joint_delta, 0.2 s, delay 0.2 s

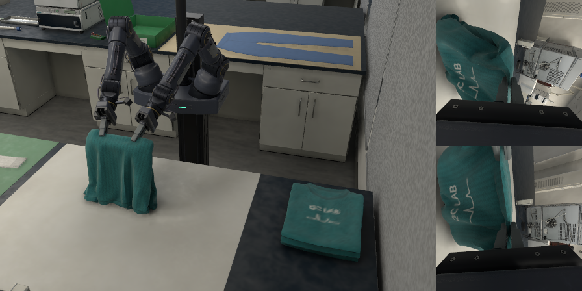R joints -24 54 -21 76 -13 -6 -74, 756 -64 264, 85 21 -48, 49 0 87, 7. L joints -19 52 -14 76 7 -5 80, 758 71 264, 85 -22 -48, 49 0 87, 5. Torso joints 573. Base. Camera 2052 734 1128, -82 -21 -53, -25 97 0

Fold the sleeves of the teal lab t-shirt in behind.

R463498462624574395457499 L505485515624492394497495 B500500500
